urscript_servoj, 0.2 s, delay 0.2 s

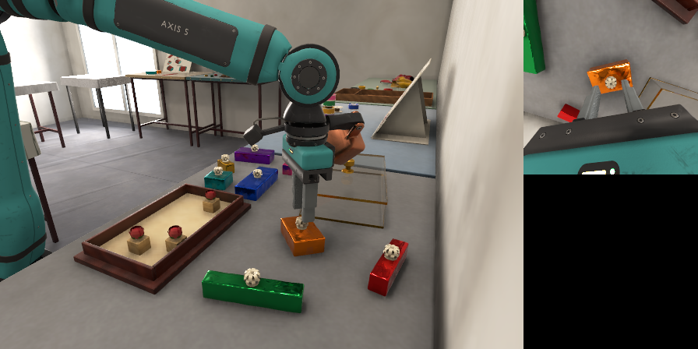R joints -24 2 107 0 71 -20, 613 243 869, 0 0 -100, -69 73 0, 38. Camera 807 -220 1137, -47 79 -38, 86 51 -1
servoj([-0.4143, 0.0377, 1.8680, 0.0020, 1.2315, -0.3453])
rq_move(166)

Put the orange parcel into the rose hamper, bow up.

servoj([-0.4151, 0.0377, 1.8796, 0.0021, 1.2196, -0.3445])
